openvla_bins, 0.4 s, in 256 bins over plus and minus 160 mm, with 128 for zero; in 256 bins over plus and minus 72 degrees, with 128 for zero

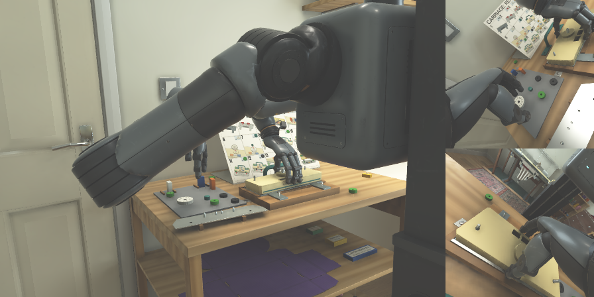R 208 89 1128, 5 98 18, 48 13 -87, 83, tips 17 -2 124, 28 97 125, 6 98 125, -17 98 121. L -66 61 972, 4 98 19, -4 19 -98, 45, tips 16 -16 124, 26 -77 125, 6 -78 125, -13 -40 66. Base. Camera 356, -4 -98 -18

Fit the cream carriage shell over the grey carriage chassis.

128 129 128 128 127 128 181 128 128 128 128 128 128 128 128 128 128 126 128 128 128 128 128 128 128 121 128 128 128 128 128 128 128 128 128 128 128 128 128 128 128
